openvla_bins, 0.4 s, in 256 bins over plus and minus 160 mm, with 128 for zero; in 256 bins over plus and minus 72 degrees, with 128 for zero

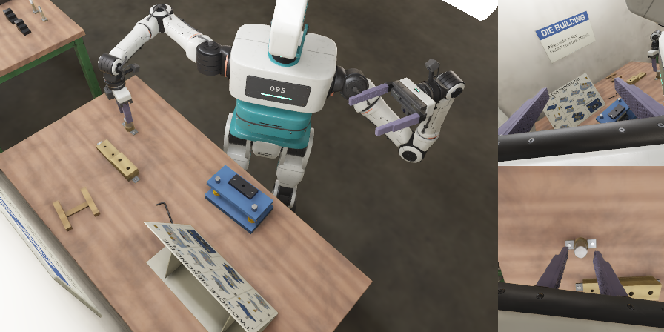R -478 -199 1508, -7 53 84, 56 72 -41, 49. L 320 -139 1058, -93 34 -12, -33 -67 66, 128. Base. Camera 1283, 7 -54 -84

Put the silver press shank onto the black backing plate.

126 141 149 128 128 128 97 128 128 128 128 128 128 255 128 128 128
